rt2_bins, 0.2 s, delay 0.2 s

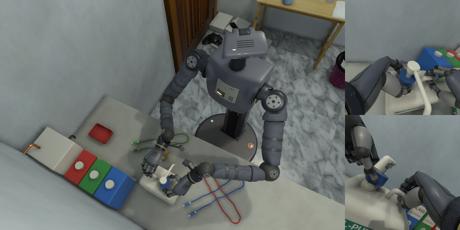R 665 -77 967, 68 11 -73, 72 13 68, 10, tips 14 33 123, 20 58 125, 3 57 125, -13 58 122, -28 54 109. L 650 23 972, 22 -74 -64, -96 -28 -1, 45, tips 21 -16 124, 22 -78 125, 6 -74 124, -10 -43 56, -22 -42 51. Base. Camera 750 312 2147, -31 -39 -87, -63 76 -11

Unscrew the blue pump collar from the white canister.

0 128 128 128 128 128 128 255 128 128 128 128 128 128 128 128 128 128 128 128 128 128 128 128 128 128 128 128 128 174 127 138 131 129 123 129 128 125 129 128 128 128 128 128 128 128 128 128
